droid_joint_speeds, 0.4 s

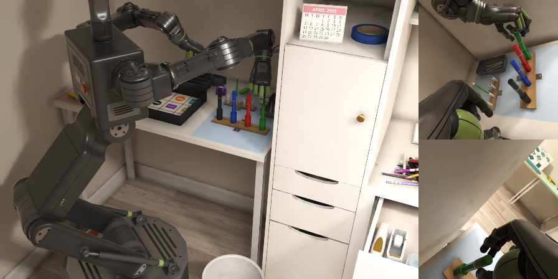R joints 95 -4 -118 32 -76 115 -22, 559 -131 139, 0 -1 -100, -62 -79 1, 22, tips 15 28 125, 24 65 126, 6 65 125, -10 40 66, -22 39 59. L joints 82 47 -75 134 59 -85 65, 403 101 193, 0 -1 -100, -94 34 0, 8, tips 15 -30 125, 16 -63 126, 6 -43 74, -10 -40 66, -22 -39 59. Torso joints 352. Base. Camera -402 -1419 1006, 41 73 -55, 87 -49 0

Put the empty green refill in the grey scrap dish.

[-0.02, -0.02, 0.00, -0.07, 0.00, 0.02, -0.01, 0.77, 0.000, 0.000, 0.000, 0.000, 0.000, 0.000, 0.000, 0.000, 0.000, 0.000, 0.000, 0.000, 0.002, 0.000, 0.002, 0.00, 0.00, 0.00, 0.00, 0.00, 0.00, 0.00, 0.92, 0.000, 0.000, 0.000, 0.000, 0.000, 0.000, 0.000, 0.000, 0.000, 0.000, 0.000, 0.000, 0.000, 0.000, 0.000, 0.000, 0.000, 0.000, 0.000]
